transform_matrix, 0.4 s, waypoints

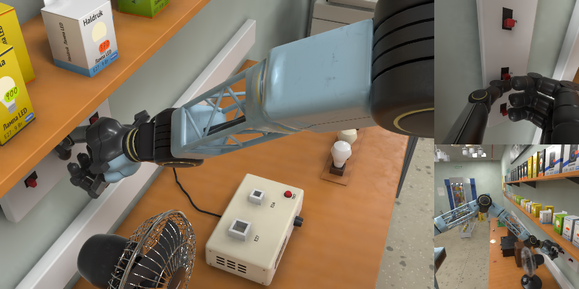R 169 -996 1271, 1 -91 -42, 0 42 -91, 0, tips 0 0 175, 30 14 132, 0 15 133, -30 14 132. Camera 686 -441 1891, -69 -31 -65, -41 91 -1
matrix: -1.000 0.001 0.008 0.169 -0.006 0.423 -0.906 -0.996 -0.005 -0.906 -0.423 1.271; gripper: 0.000; thumb: 0.000 0.000 0.175; index: 0.030 0.014 0.132; middle: 0.000 0.015 0.133; ring: -0.030 0.014 0.132

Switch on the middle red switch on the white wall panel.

matrix: -1.000 0.002 0.008 0.159 -0.006 0.424 -0.906 -0.996 -0.005 -0.906 -0.424 1.270; thumb: 0.000 0.000 0.176; index: 0.030 0.014 0.133; ring: -0.030 0.014 0.133
